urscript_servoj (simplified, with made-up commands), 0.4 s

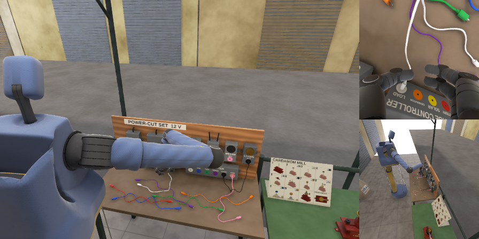R joints 53 59 -71 107 -73 -26 20, 674 -379 88, 15 4 -99, -33 94 -1, 21, tips 0 -23 158, 15 21 160, -15 21 160. Torso joints 910. Base. Camera -593 -644 1197, 88 11 -46, 11 -99 -1
servoj([0.9200, 1.0332, -1.2470, 1.8729, -1.2716, -0.4525, 0.3558])
rq_move(220)
set_thumb([0.000, -0.023, 0.158])
set_index([0.015, 0.021, 0.160])
set_middle([-0.015, 0.021, 0.160])
set_torso([0.910])
set_base([0.000, 0.000, 0.0000])

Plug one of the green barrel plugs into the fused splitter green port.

servoj([0.8829, 1.0972, -1.2715, 1.9856, -1.2304, -0.4074, -0.0550])
rq_move(213)
set_thumb([0.000, -0.025, 0.158])
set_index([0.015, 0.023, 0.160])
set_middle([-0.015, 0.023, 0.160])
set_base([0.000, 0.000, -0.0003])
